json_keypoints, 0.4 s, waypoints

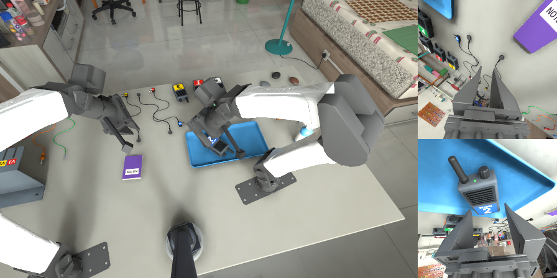R 270 -198 34, 41 21 -89, -43 90 1, 68. L 363 37 100, 32 -39 -86, 1 91 -41, 24. Camera -95 -28 633, 51 -22 -83, -40 -92 0
{"right": {"points": [221.2, -223.0, 141.0, 289.3, -238.1, 33.8, 251.1, -158.3, 34.8]}, "left": {"points": [324.0, 84.0, 203.1, 362.7, 57.0, 90.6, 362.4, 16.8, 108.8]}}

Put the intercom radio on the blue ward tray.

{"right": {"points": [206.9, -227.9, 220.0, 275.4, -242.5, 113.0, 237.4, -162.6, 114.4]}, "left": {"points": [324.0, 84.0, 203.0, 362.7, 57.0, 90.5, 362.4, 16.8, 108.7]}}
